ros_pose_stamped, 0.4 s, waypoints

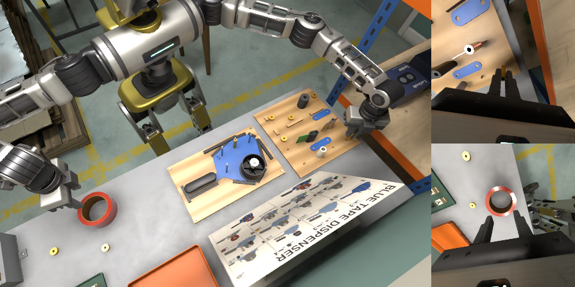R 264 -406 1005, 0 0 -100, -96 29 0, 44. L 584 389 902, 1 0 -100, 73 68 1, 10. Base. Camera 653 -209 1659, -38 26 -89, 61 79 -3
right_pose: {position: {x: 0.2642, y: -0.4055, z: 1.0047}, orientation: {x: -0.597, y: 0.803, z: -0.001, w: 0.000}}
right_gripper: {position: 0.0441}
left_pose: {position: {x: 0.5836, y: 0.3894, z: 0.9024}, orientation: {x: 0.399, y: 0.917, z: 0.002, w: 0.002}}
left_gripper: {position: 0.0101}
base: {forward: 0.0000, left: 0.0000, turn_left: 0.000}

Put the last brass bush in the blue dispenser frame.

left_pose: {position: {x: 0.5836, y: 0.3896, z: 0.9144}, orientation: {x: 0.398, y: 0.917, z: 0.001, w: 0.001}}
left_gripper: {position: 0.0070}
